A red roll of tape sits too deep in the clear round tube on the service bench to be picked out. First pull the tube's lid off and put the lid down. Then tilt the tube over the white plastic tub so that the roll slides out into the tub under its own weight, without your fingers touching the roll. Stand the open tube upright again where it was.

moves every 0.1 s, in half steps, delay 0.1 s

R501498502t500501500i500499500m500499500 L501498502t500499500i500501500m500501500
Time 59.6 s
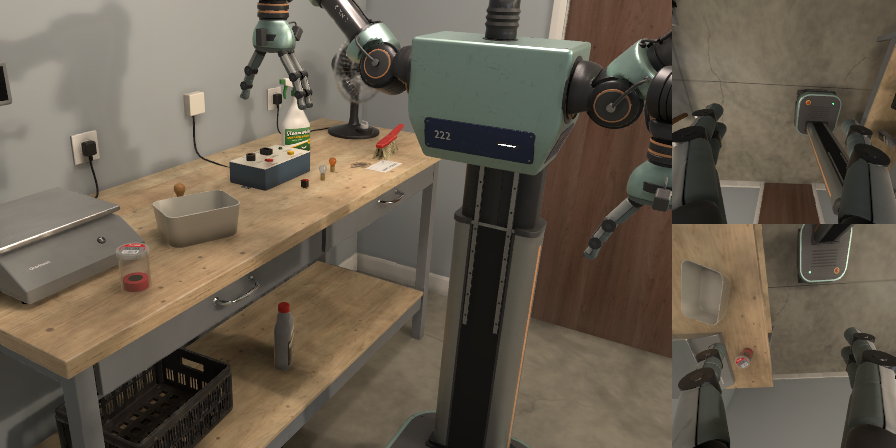C523 R469563564500600500585500448126t500425646i512574647m488574647e481502643 L611596451500600500415500552126t500575645i512426647m488426647e665497495

R499502498499502498500t500509500i500491500m500491500 L499498503499502503500t500491500i500509500m500509500
R496506493498506497500t500512500i500488500m500488500 L498496501499502505500t500488500i500512500m500512500
R491512482495512496500t500511500i500489500m500489500 L494494501495506512500t500489500i500511500m500511500
R486520469493520492500t500508499i500490499m500490499 L487492501493510520500t500492500i500511500m500511500
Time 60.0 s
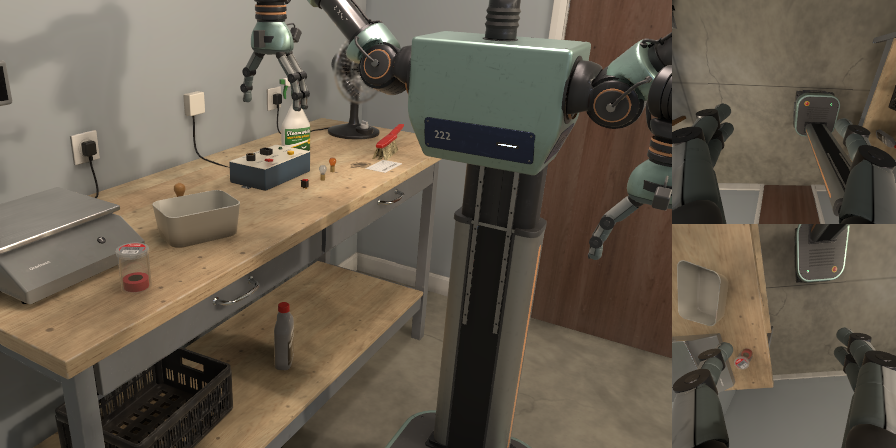C523 R468564562502600499583497444108t500436646i512562647m488562647e480502641 L610595451495600499416497554109t500564646i512437647m488437647e668499495

R482530457490526487500t500507500i500491500m500491500 L481488500493512527500t500493500i500510500m500510500
R478536451486530485500t500506500i500496500m500496500 L476486498491514531500t500494500i500504500m500504500
R473538451486534485500t500503500 L471486499490516534500i500499500m500499500
R470538450486536485500t500506501i500491500m500491500 L467486499488518535500t500494501i500508500m500508500
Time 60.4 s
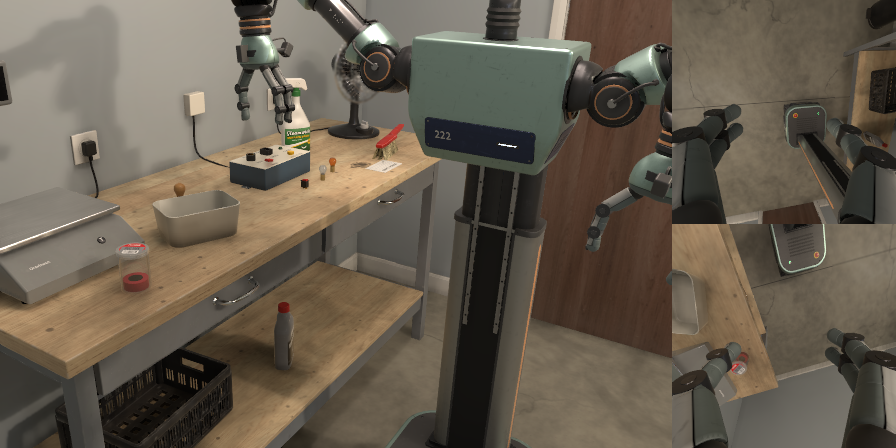C523 R464572551512599489568484428094t500444646i512555647m488555647e473505635 L605593450473596494424483563095t500556646i512444647m488444647e684515496

R476534456487530487500t500499500i500498500m500498500 L470488497491516531500t500501500i500502500m500502500
R480530463489526490500t500502500i500498500m500498500 L475490496492514526500t500499500
R483524471490522492500t500518499i500488500m500488500 L477490497493510523500t500483499i500512500m500512500
R484524472490522492500t500501500i500502500m500502500 L473490497492510521500t500497500i500503500m500503500
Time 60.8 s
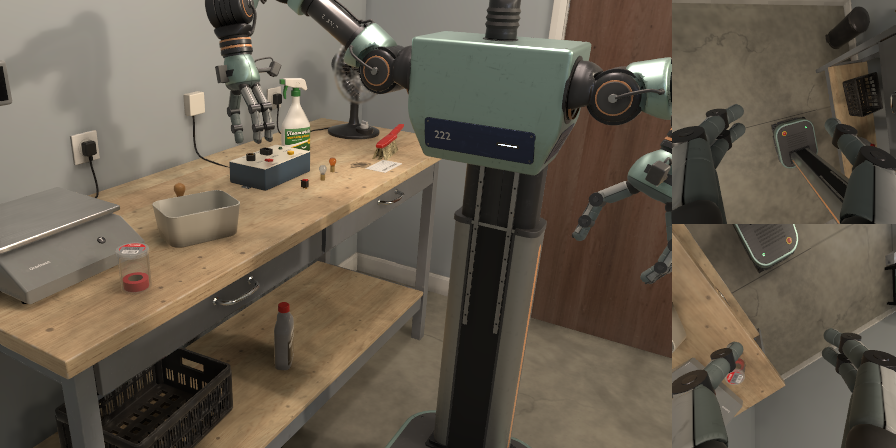C523 R459578543517596479551473418083t500449646i512550647m488550647e468508631 L598590449454588492436473572085t500552646i512449647m488449647e694541494

R483524471489522490500t500497499 L466490497492512521500t500488500i500509500m500509500
R481524472489522490500 L466490497492512521500t500509499i500493499m500493499e497558490
R479528473489524490500 L460488498491512524500t500507499e490594487
R482530469488526488500 L455488499490514527500e476616484
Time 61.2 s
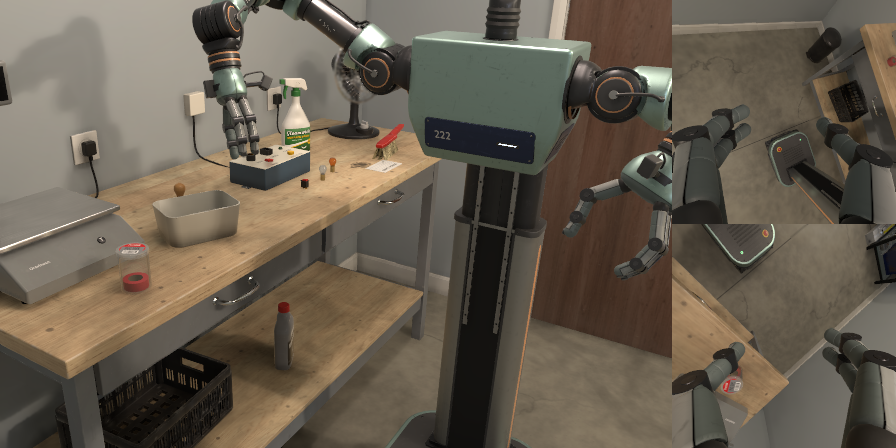C523 R455584536520593469534464413089t500446645i512553647m488553647e465512629 L590588448439579491447468579083t500551646i512451647m488451647e693557492

R482530466488526488500 L450488497490514527500e460630480
R481530467488526488500 L441486495490514527500e436640478
R478532467487528489500 L432484496490516529500e415632478
R476538468486532488500 L421482496490518529500
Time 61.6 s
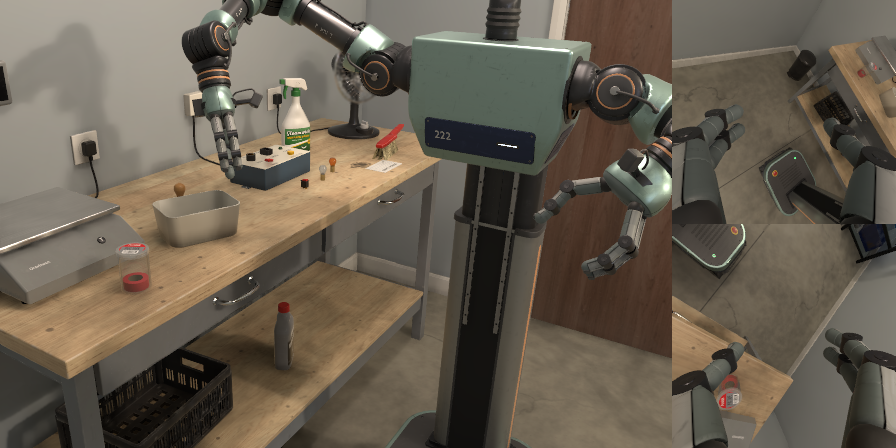C523 R450591528521588457513454412090t500446645i512553647m488553647e461515625 L577585447424565494463465586089t500554645i512448646m488448646e681585487

R476538468485532486500 L415480495488516530500
R477536469485532486500 L408478494488516530500
R477536469486532488500 L404476492488518530500
R479534473484534489500 L400474492488518530500
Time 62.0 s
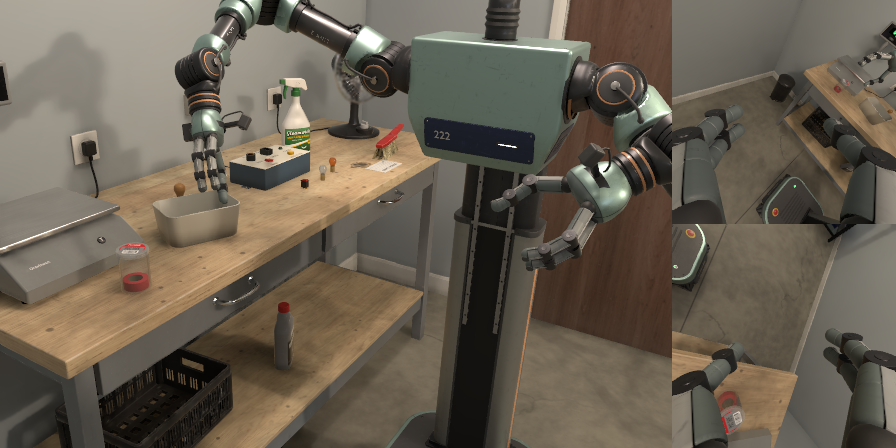C523 R445599520518581444487445417090t500446645i512553647m488553647e458519622 L557581445411546500483467593089t500554645i512448646m488448646e654606484

R478534476484534489500 L394474491487518529500
R481534479483534487500 L392472494486518527500
R480532482484534489500 L393472496488516526500
R482532485484536489500 L393474496488516523500
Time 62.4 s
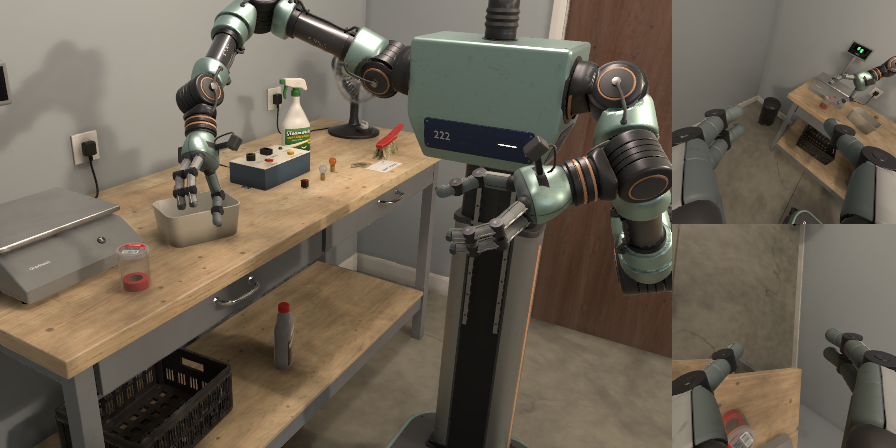C523 R440607514509572432463439430090t500446645i512553647m488553647e455524620 L534575443404528509501474596089t500554645i512448646m488448646e624613486

R484528489484536489500 L393472496488514523500
R487526494485534490500 L395472500487512522500
R489524497485534490500 L396472501489512521500
R490522503485536490500 L397472503488512519500
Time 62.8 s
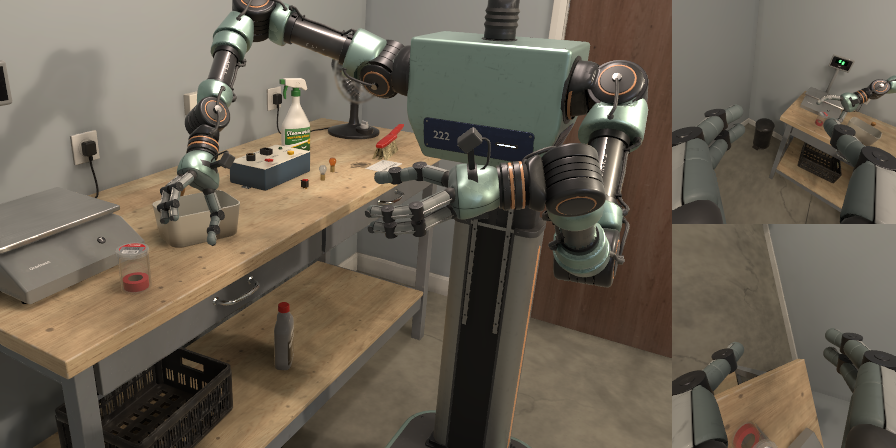C523 R436613512495564423442436450090t500446645i512553647m488553647e454528619 L510569443403514518515483597089t500554645i512448646m488448646e601608488

R489520509487536489500 L395472504488510519500
R489518513487534489500 L399472506488510519500
R490516518485536490500 L400470508488508519500
R493514523486536492500 L416474508490506515500
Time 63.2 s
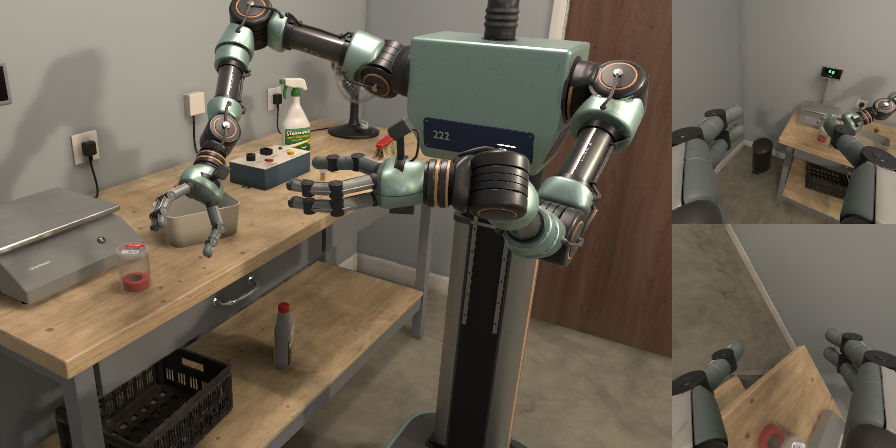C523 R432618513482558420428437471090t500446645i512553647m488553647e453532620 L491564444403504524524493597089t500554645i512448646m488448646e589600488

R490512527488536491500 L437480507493504511500
R491512531487536489500 L464486505495502508500
R492510533487536489500 L485492502
R491508536488536491500
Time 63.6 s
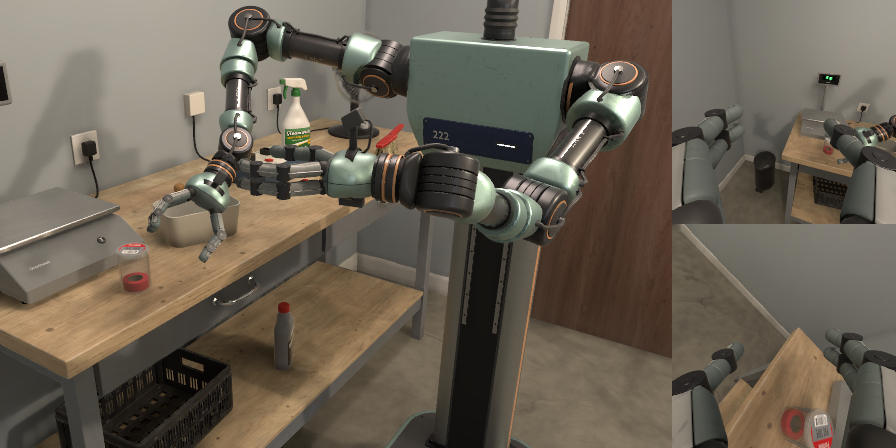C523 R429622519462551423419442501090t500446645i512553647m488553647e452541626 L477561445404498527527500596089t500554645i512448646m488448646e580590488

R490508538486534492500
R488508542485536490500
R487508545485536490500
R488508542485534490500e524578553
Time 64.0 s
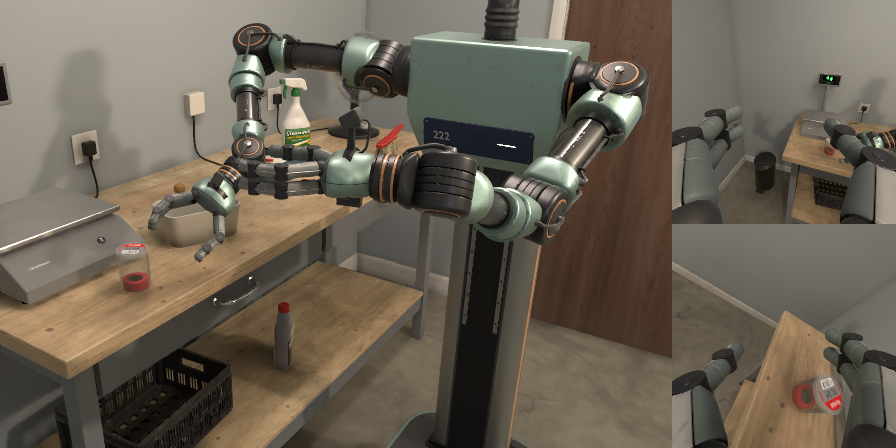C523 R425624527447547430418449528090t500446645i512553647m488553647e454552635 L477561445404498527527500596089t500554645i512448646m488448646e580590488

R490508541484534489500e521560539
R491508543484534489500e516540523
R492508542484534489500e521548527
R492510537482534490500e535574535
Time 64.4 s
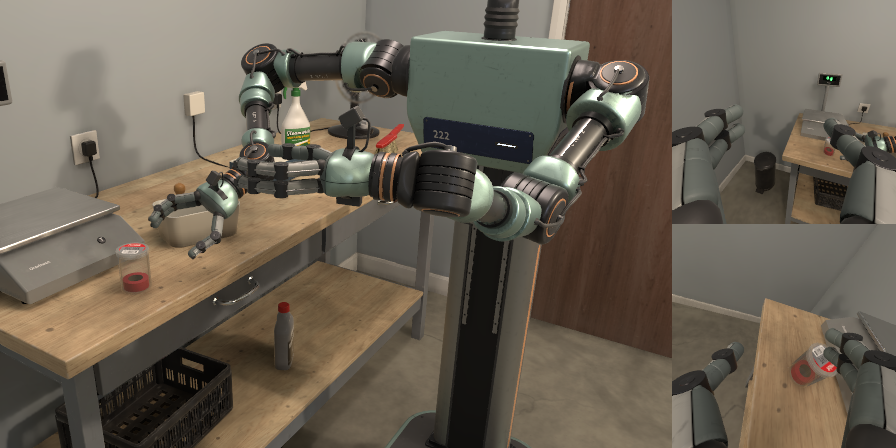C523 R422627536434544439425461553090t500446645i512553647m488553647e459564642 L477561445404498527527500596089t500554645i512448646m488448646e580590488

R491510536482534490500e542582531
R491512536484534489500e542582524
R490512534484534489500e542578517
R489512532484532489500e537574508
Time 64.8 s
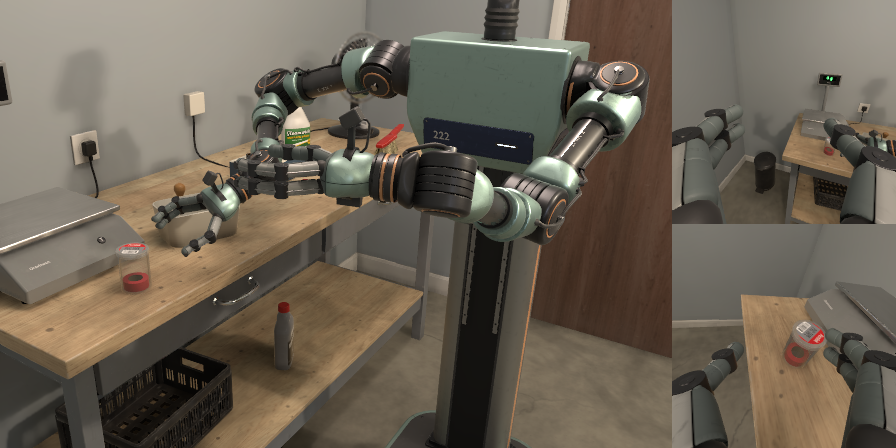C523 R420630543424544452438475574090t500446645i512553647m488553647e467581647 L477561445404498527527500596089t500554645i512448646m488448646e580590488

R490512529487532489500
R493508523490526492500
R494506517491520493500
R497502511495512496500
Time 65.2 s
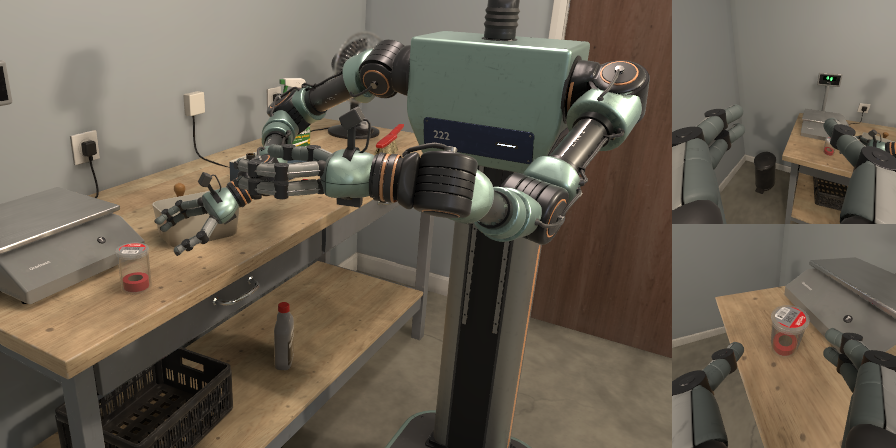C523 R417632548419545463452485587090t500446645i512553647m488553647e473591647 L478561445404498527527500596089t500554645i512448646m488448646e580590488

R500500507497506499500
R502498503
hold
hold
